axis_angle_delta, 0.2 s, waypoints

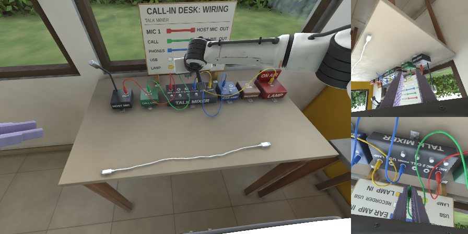R 714 -126 143, 69 -6 -72, 0 100 -8, 10. L 418 358 194, 61 -55 -57, 67 74 0, 32. Base. Head -6 50. Camera 147 -8 525, 64 -7 -77, -10 -99 0

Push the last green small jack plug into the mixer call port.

right position: 0.4 -0.2 -4.9; rotation: 0.99 -0.10 0.00 4.0; gripper: 0.0
left position: 0.0 0.0 0.0; rotation: 0.29 -0.42 0.86 0.4
head: -0.4 -0.1
